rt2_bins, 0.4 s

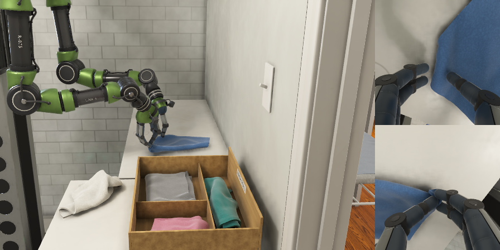R 445 -93 54, 3 2 -100, -86 -50 -3, 0, tips 0 -7 144, 12 4 146, -12 4 146. L 487 79 33, 4 -7 -100, 53 -85 8, 28, tips 0 23 145, 12 -22 147, -12 -22 147. Base. Camera 494 -1484 602, 7 94 -32, 100 -7 1

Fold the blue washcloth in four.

0 128 128 128 128 128 128 254 128 128 128 128 128 128 128 128 128 128 128 127 128 128 128 199 128 128 128 128 128 128 128 128 128 128 128 128
